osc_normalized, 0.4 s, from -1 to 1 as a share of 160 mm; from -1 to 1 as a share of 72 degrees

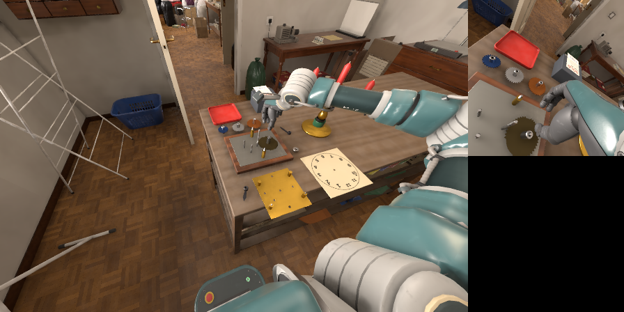R 546 -328 957, 0 1 -100, 98 -18 0, 29, tips 15 25 125, 24 69 125, 7 69 126, -10 41 66, -21 39 59. Base. Head -20 50. Camera 125 -31 1353, 60 -22 -77, -34 -94 0

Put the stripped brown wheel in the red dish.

[-0.143, 0.012, 0.007, 0.000, 0.000, 0.000, 0.39, 0.000, 0.000, 0.000, 0.000, 0.000, 0.000, 0.000, 0.000, 0.000, 0.000, 0.000, 0.000, 0.000, 0.000, 0.000, 0.000, 0.000, 0.000, 0.000, 0.000]
